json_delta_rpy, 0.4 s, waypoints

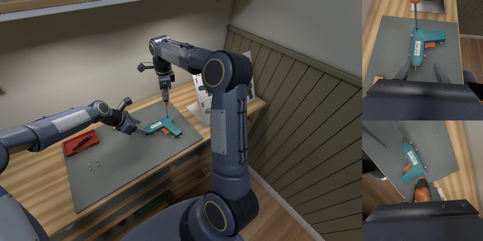R 575 -262 1008, 0 0 -100, 94 -34 0, 33. L 533 -106 907, 4 -60 -80, -100 -6 0, 62. Base. Camera 41 -39 1488, 56 -33 -76, -50 -87 0

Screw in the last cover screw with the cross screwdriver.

{"right": {"position": {"x": -0.3, "y": -0.5, "z": 3.7}, "rotation": {"roll": 0.0, "pitch": 0.1, "yaw": 19.8}, "grip": 0.00}, "left": {"position": {"x": 0.1, "y": -0.2, "z": 0.1}}, "base": {"forward": 0.0, "left": -0.1, "turn_left": 0.0}}
